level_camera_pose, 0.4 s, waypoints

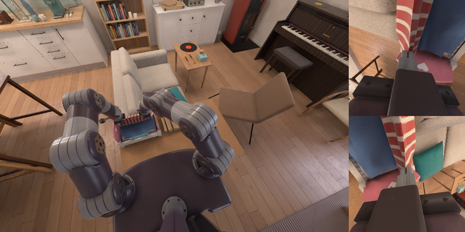R -206 768 489, -12 92 37, -29 -39 87, 2. L -397 766 431, -25 92 30, 23 36 -91, 2. Base. Camera 942, 0 85 52, 100 0 0
R448692372488592537471461587002 L401691358475592530523536409002 B500500500

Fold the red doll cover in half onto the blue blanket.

R450695369487590542472456585001 L402694354473591531522537410002
